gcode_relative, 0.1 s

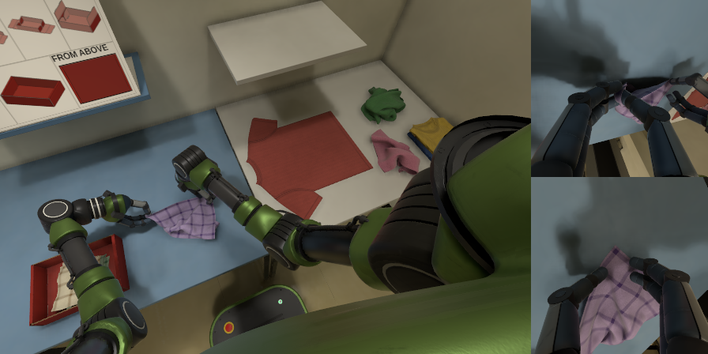R 542 11 23, -20 -16 -97, -76 -60 25, 29, tips 0 -25 145, 12 22 147, -12 22 146. L 538 203 50, -8 -46 -88, 30 -86 42, 0, tips 0 3 146, 12 -5 147, -12 -5 147. Base. Camera 95 -26 842, 46 -21 -86, -41 -91 0

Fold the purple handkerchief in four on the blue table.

T1 G91 G1 X0.0 Y0.0 Z0.0 A0.0 B0.0 C0.0 S26.9
T2 G91 G1 X0.5 Y-0.2 Z-2.7
